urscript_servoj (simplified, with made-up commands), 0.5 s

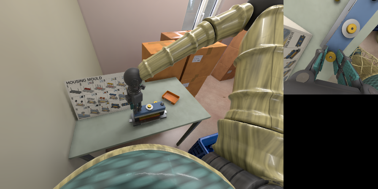R joints 130 33 55 136 108 61 -23, 477 -61 141, 0 0 -100, -93 -36 0, 28. Torso joints 574. Base. Head -13 46. Camera 128 -20 624, 68 -16 -72, -23 -97 0
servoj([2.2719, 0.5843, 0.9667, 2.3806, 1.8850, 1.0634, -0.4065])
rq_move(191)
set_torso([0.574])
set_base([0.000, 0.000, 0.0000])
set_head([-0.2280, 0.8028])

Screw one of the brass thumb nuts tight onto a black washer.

servoj([2.3799, 0.5057, 0.8533, 2.3802, 1.9489, 0.9479, 0.5935])
rq_move(212)
set_torso([0.575])
